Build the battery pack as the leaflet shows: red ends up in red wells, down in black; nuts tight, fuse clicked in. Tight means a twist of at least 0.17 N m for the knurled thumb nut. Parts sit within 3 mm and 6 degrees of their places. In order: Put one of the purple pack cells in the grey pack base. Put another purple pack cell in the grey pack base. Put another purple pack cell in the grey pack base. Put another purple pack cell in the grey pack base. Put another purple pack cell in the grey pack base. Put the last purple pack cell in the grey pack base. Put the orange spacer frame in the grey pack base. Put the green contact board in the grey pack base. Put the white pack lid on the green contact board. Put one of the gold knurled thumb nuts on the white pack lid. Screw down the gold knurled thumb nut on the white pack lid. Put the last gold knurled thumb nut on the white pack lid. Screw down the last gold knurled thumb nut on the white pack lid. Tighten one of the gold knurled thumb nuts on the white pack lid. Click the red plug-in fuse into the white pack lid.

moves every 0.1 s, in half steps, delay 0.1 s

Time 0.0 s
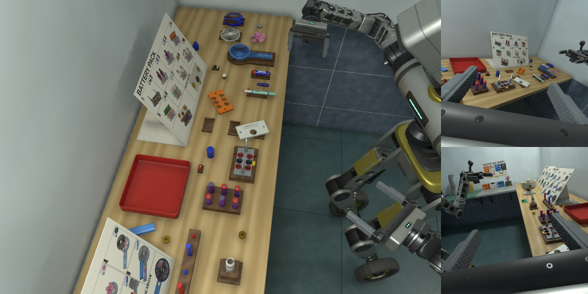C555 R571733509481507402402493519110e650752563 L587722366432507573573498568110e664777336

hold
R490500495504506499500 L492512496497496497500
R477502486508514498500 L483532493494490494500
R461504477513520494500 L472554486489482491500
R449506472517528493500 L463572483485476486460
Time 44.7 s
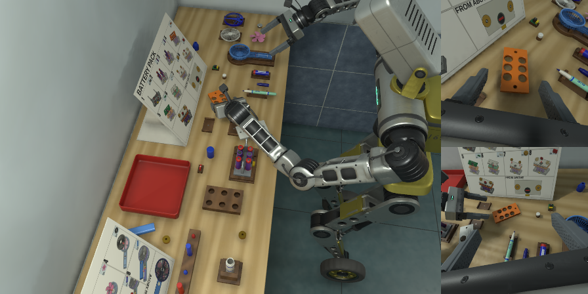C555 R538748537420557482478500598110e648724576 L499787503474560576595499533080e564767409

L484524562503484503500
L489518539501490502500
L495510518501494502500
hold
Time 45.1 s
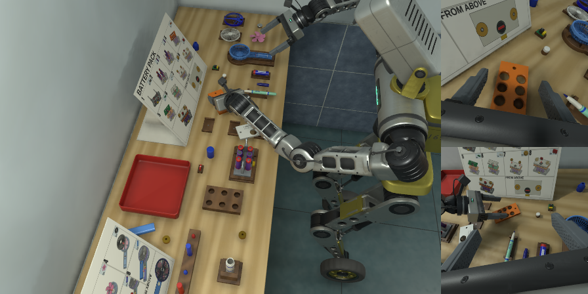C555 R538748537420557482478500598110e648724576 L496792515466558574591500542080e565762422

hold
hold
hold
hold
L499522503
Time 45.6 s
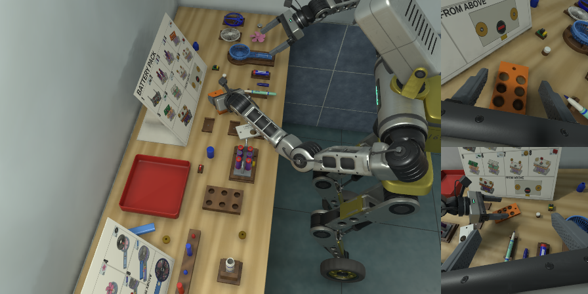C555 R538748537420557482478500598110e648724576 L496792515465557574591500542080e565762422

L497540503
L499542503
L501532502
L501518502
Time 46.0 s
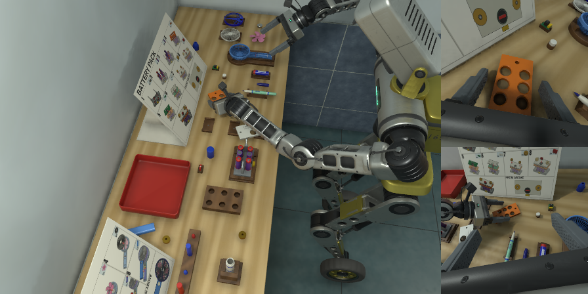C555 R538748537420557482478500598110e648724576 L495799516465557574591500542080e566762424

hold
L500500500
hold
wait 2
L500500500500500500470
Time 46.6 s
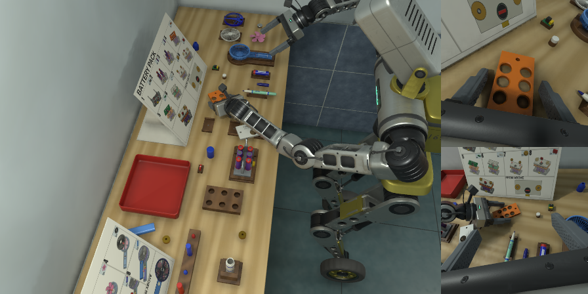C555 R538748537420557482478500598110e648724576 L496801516465557574591500542080e566762425

hold
hold
hold
L499486496500502500500
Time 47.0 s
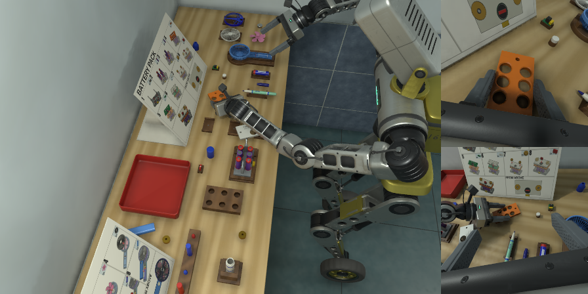C555 R538748537420557482478500598110e648724576 L495801516465557574591500542059e566762425

L499462492500506500500
L498450469500510500500
L497452434500516500500
L497462404502520499500
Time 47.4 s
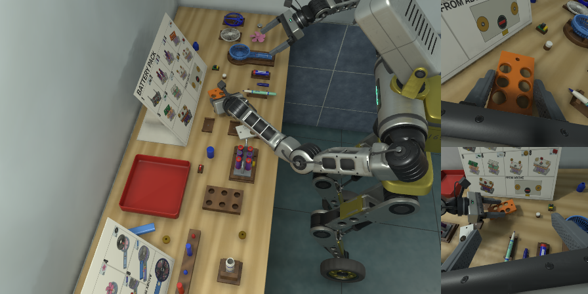C555 R539748538420557482478500598110e648724576 L495793511469557576593501537059e565762421

L498470396502522499500
L498474396500524500500
L496474396499522498500
L495474394501522497500
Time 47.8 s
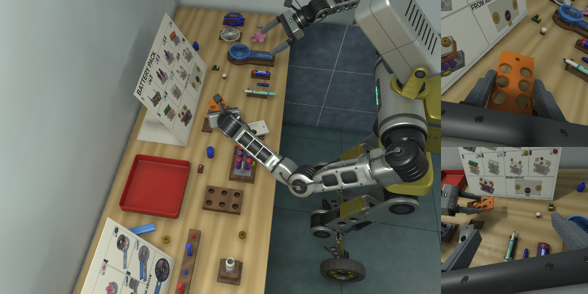C555 R538748537420557482478500598110e648724576 L495786488482557580598501522059e561766403

L495474394502522499500
L495474394500522500500
L497472394500522500500e490482451
L497474392500522500500e492480456
